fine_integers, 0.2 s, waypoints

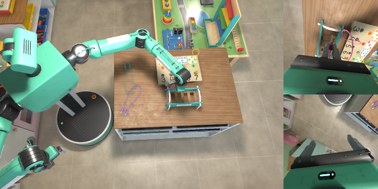R 458 -203 486, 0 0 -100, 0 100 0, 110. L 583 602 251, 0 1 -100, -79 61 1, 12. Base. Camera 770 72 1491, -24 25 -94, 69 72 1
45772,-20280,48587,3,-31394,9,11000,58320,60185,25093,-13806,28168,132,1206,0,0,0

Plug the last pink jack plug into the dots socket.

45762,-20262,48596,2,-31407,1,11000,56407,66656,25114,-13713,26195,1500,38,2,-1,-1
